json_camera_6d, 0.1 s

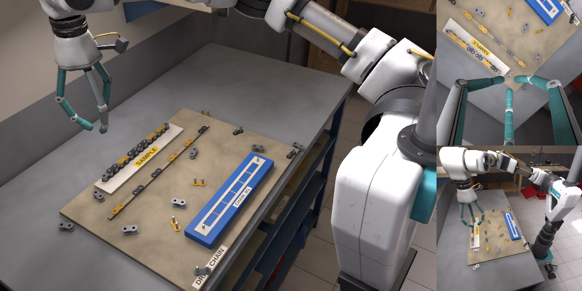R -253 -45 781, 3 77 64, -37 60 -71, 23, tips 0 -18 200, 16 9 200, -15 9 200. Base. Camera 694, -3 -76 -65
{"arm": {"position": [-0.253, -0.045, 0.781], "rotation": [0.930, 0.217, -0.298, -0.368, 0.602, -0.709], "gripper": 0.023, "thumb": [0.000, -0.018, 0.200], "index": [0.016, 0.009, 0.200], "middle": [-0.015, 0.009, 0.200]}, "base": [0.000, 0.000, 0.000]}

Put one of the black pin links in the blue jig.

{"arm": {"position": [-0.257, -0.040, 0.776], "rotation": [0.930, 0.216, -0.298, -0.367, 0.611, -0.702], "gripper": 0.023, "thumb": [0.000, -0.018, 0.200], "index": [0.016, 0.009, 0.200], "middle": [-0.016, 0.009, 0.200]}, "base": [-0.027, 0.042, 0.039]}
